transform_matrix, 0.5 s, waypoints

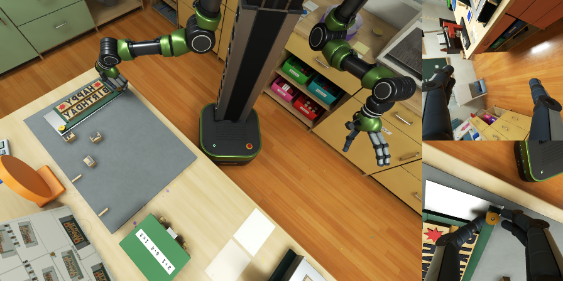R 96 -662 41, 3 11 -99, 28 95 11, 28, tips 0 -23 145, 12 22 146, -12 22 147. L 495 294 252, 77 14 -62, -61 -9 -78, 126, tips 0 75 145, 12 -74 147, -12 -74 147. Base. Camera 734 -315 869, -41 10 -91, 2 99 10
right matrix: -0.959 0.281 0.032 0.096 0.283 0.953 0.108 -0.662 0.000 0.113 -0.994 0.041; gripper: 0.028; thumb: 0.000 -0.023 0.145; index: 0.012 0.022 0.146; middle: -0.012 0.022 0.147
left matrix: 0.165 -0.613 0.773 0.495 -0.986 -0.094 0.136 0.294 -0.010 -0.785 -0.620 0.252; gripper: 0.126; thumb: 0.000 0.075 0.145; index: 0.012 -0.074 0.147; middle: -0.012 -0.074 0.147
base: 0.000 0.000 0.000

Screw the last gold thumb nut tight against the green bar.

right matrix: -0.974 0.223 0.031 0.096 0.225 0.969 0.104 -0.663 -0.007 0.108 -0.994 0.037; gripper: 0.026; thumb: 0.000 -0.020 0.145; index: 0.012 0.019 0.146; middle: -0.012 0.019 0.147
